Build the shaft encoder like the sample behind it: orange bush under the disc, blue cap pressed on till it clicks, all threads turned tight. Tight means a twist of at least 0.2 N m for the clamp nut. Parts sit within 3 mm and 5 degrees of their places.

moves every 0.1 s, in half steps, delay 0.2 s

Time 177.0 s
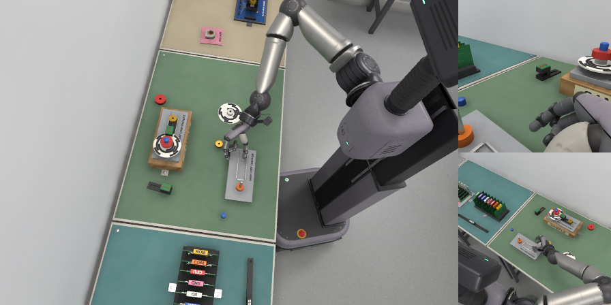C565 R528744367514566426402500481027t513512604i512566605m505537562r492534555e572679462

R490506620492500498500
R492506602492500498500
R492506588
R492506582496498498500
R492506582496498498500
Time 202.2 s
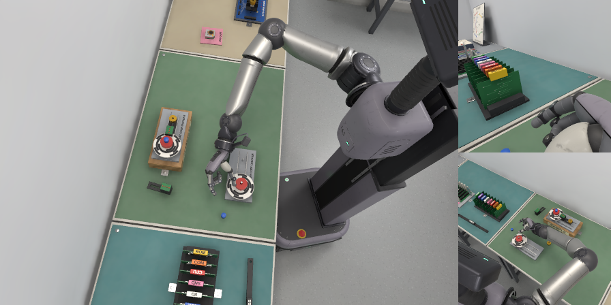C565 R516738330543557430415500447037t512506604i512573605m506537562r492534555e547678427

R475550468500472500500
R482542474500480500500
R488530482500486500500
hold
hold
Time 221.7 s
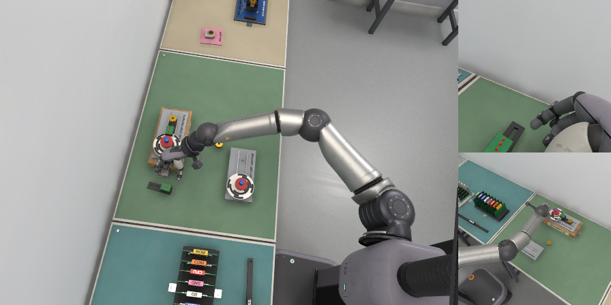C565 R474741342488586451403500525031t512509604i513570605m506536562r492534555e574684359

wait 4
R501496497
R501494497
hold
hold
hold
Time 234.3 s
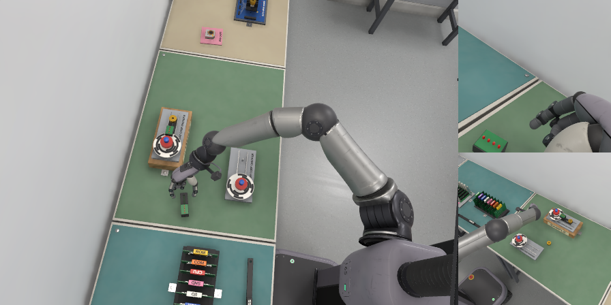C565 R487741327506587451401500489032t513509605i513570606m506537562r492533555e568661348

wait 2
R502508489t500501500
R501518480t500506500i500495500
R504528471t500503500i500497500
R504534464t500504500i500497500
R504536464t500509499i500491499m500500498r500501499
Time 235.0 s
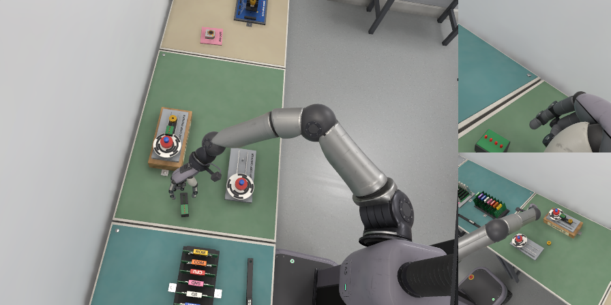C565 R487742325506587450401500489028t513511605i513567606m506537562r492533555e567663348

R503532469t500502500i500497500m499500500r500500501
R503526475t500499500i500501500m500500501r500500501
R504520481
hold
R502506493
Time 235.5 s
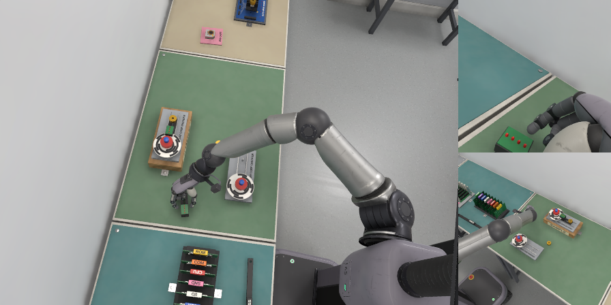C565 R488749319506587451401500489023t513515604i513564605m505536562r492534555e566666348

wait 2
R501498497
hold
Rt500504500i500496500
Rt500505500i500495500
Ri500495500
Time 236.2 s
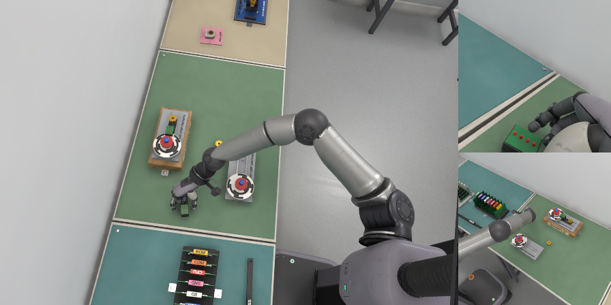C565 R488750318506587450401500489024t513514604i513565605m506537563r492534556e565667348

Rt500504500i500495500
Rt500504500i500495500
Rt500504500i500495500
Rt500504500i500495500
Rt500502500
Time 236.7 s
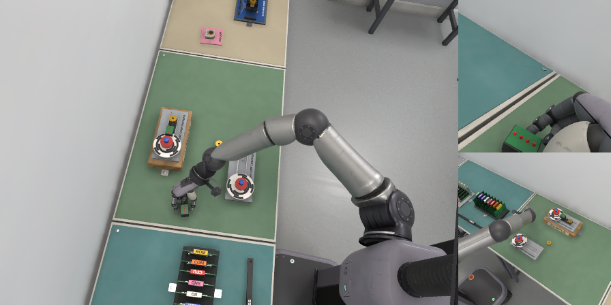C565 R488750318506587450401500489014t513520605i513557606m506537563r492534556e565667348

Rt500505499i500494499m500500499r500500499
Rt500510497i501490496m500500497r500500498
R501496497t501515496i502486495r500500497
R501484497t501514496m500500497
R504468499t501515496i502486496m500500497r500500498
R508446503r500500498
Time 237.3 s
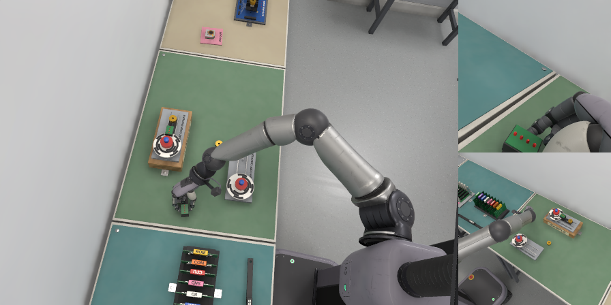C565 R488750318506587450401500489010t513522604i513554605m506537560r492534553e566666348

R516430509498502501500m500500497r500500498
R526428518498504501500
R536438527496506500500m500500497r500500498
R546454536497506499500
R552468540496506500500e553470522
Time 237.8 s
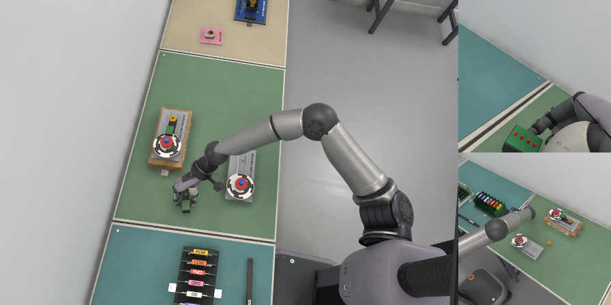C565 R490739320505586450400500490010t513522604i513554605m506537556r492534551e571658349

R557478543496506500500m500501498r500501498
R559486544496508500500
R563492547496508500500
R566496550496510500500
R577498561496512500500r500501499
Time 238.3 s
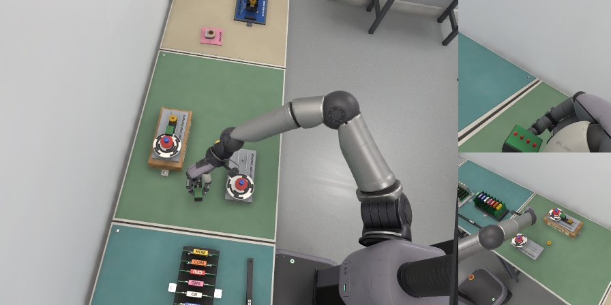C565 R500734329503585447400500495011t513522604i513554605m506538553r492535548e583653354

R586498568494512500500
R591500570494512500500
R590502568493512498500
R587506565493512498500
R584510562494510500500
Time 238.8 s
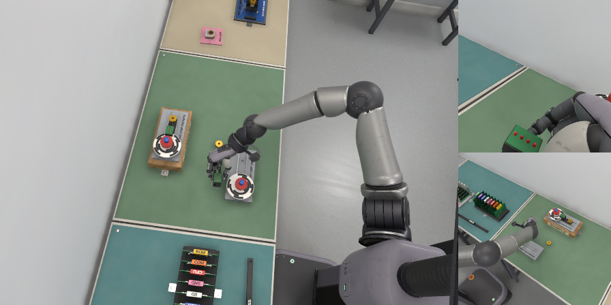C565 R516734342498583444400500503011t513522604i513554605m506538553r492536547e600653361

R574518555496510500500
R565524548496508500500e544510509
R548526537e524508506
R533522526e510506505
R518514514e503504503
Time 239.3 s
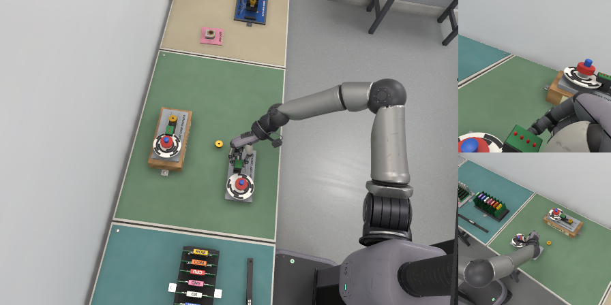C565 R531737354494580441401500510011t513522604i513554605m506538553r492536547e612655364

Re501502502
R504502500
hold
hold
hold
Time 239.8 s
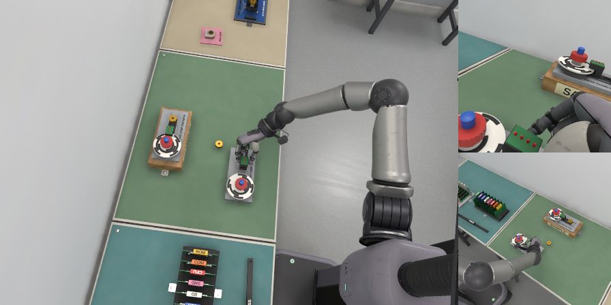C565 R534739356493580440401500511011t513522604i513554605m506538553r492536547e612656365

R499502498
R497506499e489500500
R497508499502498499500e485500499
R497510499503496501500e482500498
R499512498503496501500
R499512498503496501500
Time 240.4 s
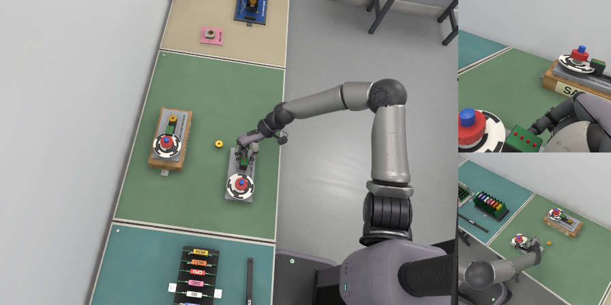C565 R534741356494580441401500510011t513522604i513554605m506538553r492536547e610655364

R499514498
R499516498
R502516499
R500510500500502500500
R499506498500508500500
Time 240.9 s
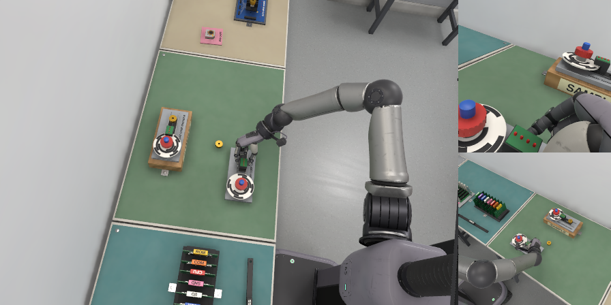C565 R534744357495581442400500508011t513522604i513554605m506538553r492536547e609657365

R499502498500512500500
R499502496
R499500498500508500500
R499502498500502500500
R501502497500496500500
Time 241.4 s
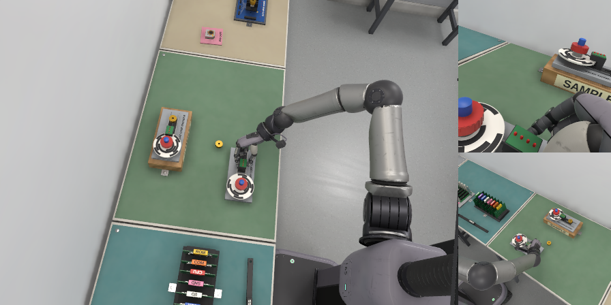C565 R534745357492581442401500514011t513522604i513554605m506538553r492536547e610658366

hold
hold
hold
hold
R499500498504498499500
R499500496507498497500
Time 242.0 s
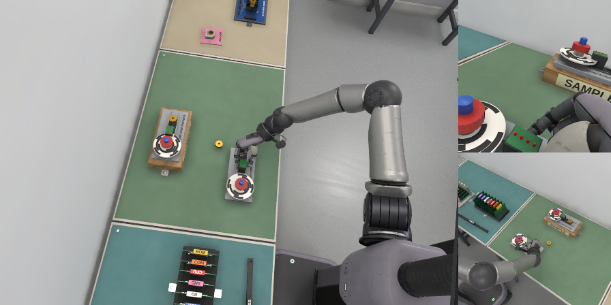C565 R534745356493581442401500512011t513522604i513554605m506538553r492536547e610659366

R498502494510498498500
R499502492512498498500
R499504492512500498500
R499502492510500498500
R499502492508500499500
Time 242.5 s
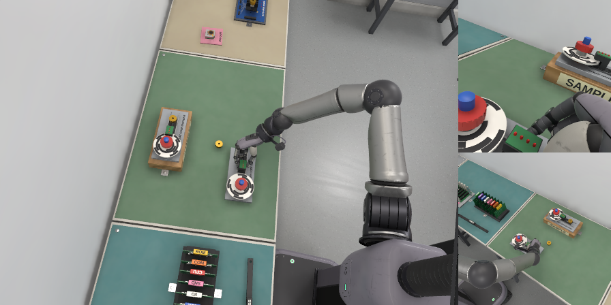C565 R534746356495584447401501511011t513522604i513554605m506538553r492536547e609657365

R499500487
R498500484
R498498479
R498498477
R498498477
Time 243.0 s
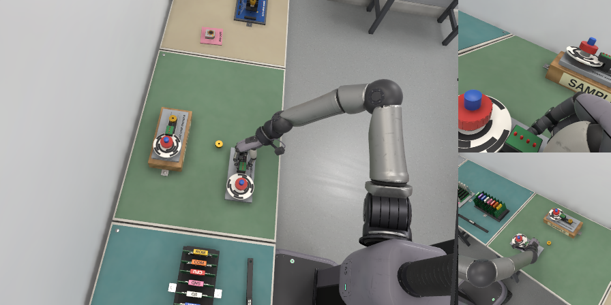C565 R534747354495586450401501511011t513522604i513554605m506538553r492536547e609656365

R498500479
R498500484
hold
R500500494
hold
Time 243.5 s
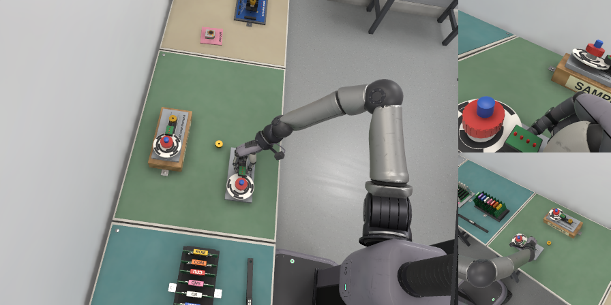C565 R533747350495586450401501511011t513522604i513554605m506538553r492536547e609656365

hold
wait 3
R499500498
hold
hold
hold
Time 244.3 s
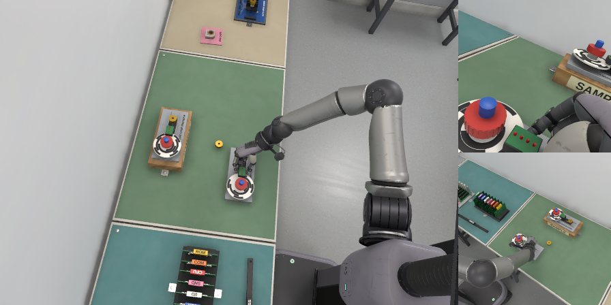C565 R533747350495586450401501511011t513522604i513554605m506538553r492536547e609656365

Rt500507498i501493498
Rt500501500i500499500
Rt500499500i500502500
Rt500497500i500503500
Rt500496500i500504500
Rt500493500i500508500m500499502r500499502
Rt500494500i500508500m500499506r500499504
Rm500498506r500498505
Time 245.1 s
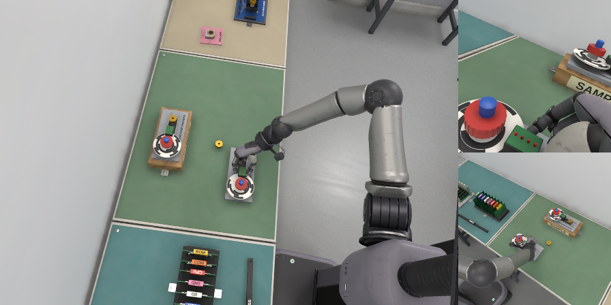C565 R533747350495586449401501511019t512517605i512560606m506537553r492535547e609657365

Rm499499506r500499505
Rm499500504r500500504
Rm500501503r500500503
Rm500501502r500500502
hold
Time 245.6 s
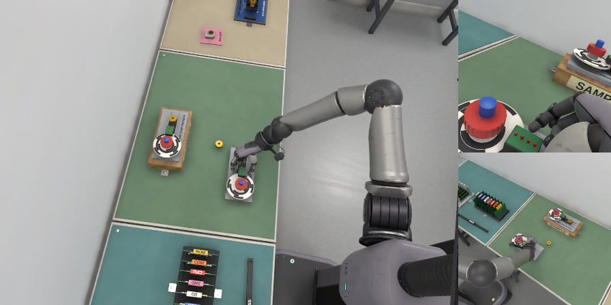C565 R533747350495586449401501511025t512513604i512565606m505536562r492534555e609657365

hold
R500492500
R501480508
R500466517502500499500
R497454527502502499500
R493454533506508500500
R488462535510518498500
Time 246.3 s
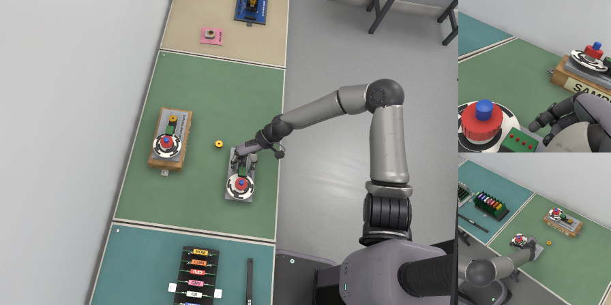C565 R533744352495586450401501511025t512513604i513565606m505537562r492534555e609653363

R483474534514530497500
R481484533518538495500
R478492532519542495500
R477496530521544494500
R477500528522546491500
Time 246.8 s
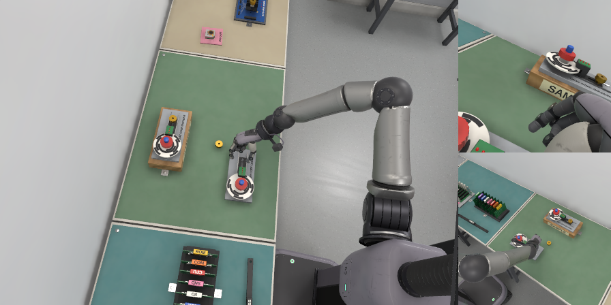C565 R530738359489590458404501527025t512513604i513565606m505537562r492534555e609647359

R478500526522546490500
R477502524522546490500
R477502524519546488500
R477502524518546487500
R478502526518546485500e419474450
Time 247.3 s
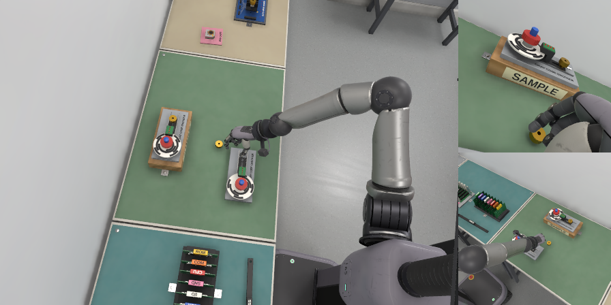C565 R525739366485596476417501555025t512513604i513565606m505537562r492534555e602643355

R475504524518546485500e405476436
R474506527517546483500e392482419
R474506527515544484500e381488400
R473506525513540484500e383500395
R472504523511536485500e407512418
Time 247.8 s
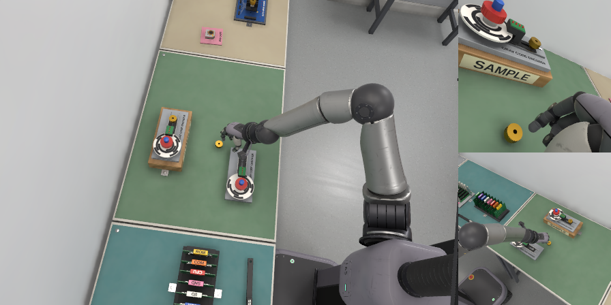C565 R521740372490599491438501579025t512513604i513565606m505537562r492534555e583638341

R474504521508530488500e439522457
R479504519505526490500e465524488
R487504516503520492500e482520505
R491502510502514495500
hold
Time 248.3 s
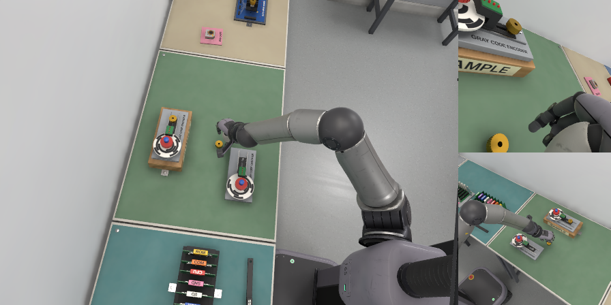C565 R516741377498600499458500591025t512513604i513565606m505537562r492534555e570641332

hold
hold
hold
R501512497
R500524496
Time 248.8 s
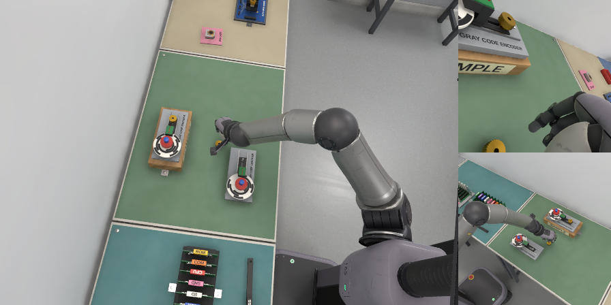C565 R515741379500600500462500592025t512513604i513565606m505537562r492534555e570642333

R500538494
R498544494
R498546494
R498542494
R499532496
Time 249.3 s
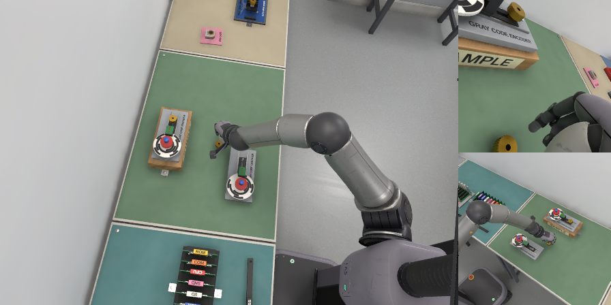C565 R515748378500600500462500592025t512513604i513565606m505537562r492534555e565646331

R499524496
R499514498
hold
hold
hold
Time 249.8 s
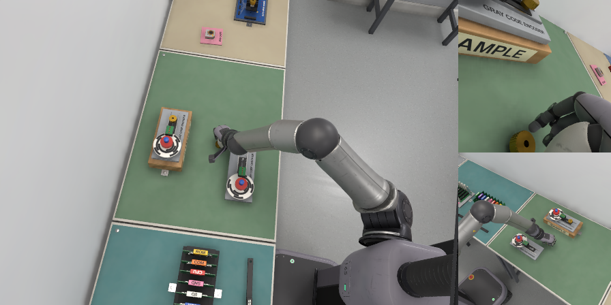C565 R515754378500600500462500592025t512513604i513565606m505537562r492534555e562650331

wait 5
Rt500505500i500494500
hold
Rt500505500i500494500
Rt500505500i500494500
Rt500504500i500494500
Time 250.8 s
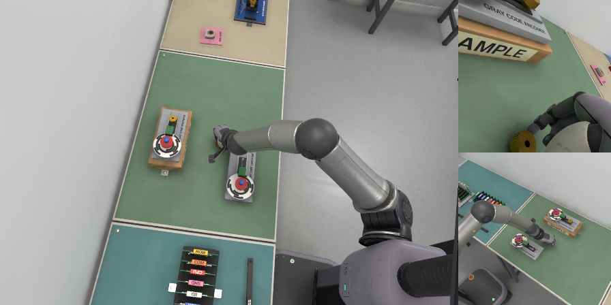C565 R515754378500600500462500592018t512518605i513560606m505537562r492534555e562650331

Rt500504500i500494500
Rt500505500
Rt500504499i500495499
Rt501508498i501492497m500500498r500500499
Rt501512497i502487496m500500497r500500497
R502490499i502488496
